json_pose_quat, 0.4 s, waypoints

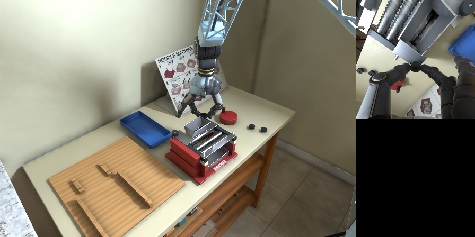R 687 -122 132, -1 1 -100, 92 40 0, 23, tips 0 -24 176, 30 102 173, 0 22 178, -30 102 173. Base. Camera 274 587 697, 50 -64 -59, -80 -60 -3
{"arm": {"position": [0.687, -0.122, 0.132], "rotation": [0.005, -0.550, -0.835, -0.002], "gripper": 0.023, "thumb": [0.000, -0.024, 0.176], "index": [0.030, 0.102, 0.173], "middle": [0.000, 0.022, 0.178], "ring": [-0.030, 0.102, 0.173]}, "base": [0.000, 0.000, 0.000]}

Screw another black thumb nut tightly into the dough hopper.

{"arm": {"position": [0.687, -0.122, 0.131], "rotation": [0.001, -0.553, -0.833, 0.000], "gripper": 0.026, "thumb": [0.000, -0.025, 0.176], "index": [0.030, 0.104, 0.171], "middle": [0.000, 0.024, 0.178], "ring": [-0.030, 0.104, 0.172]}}
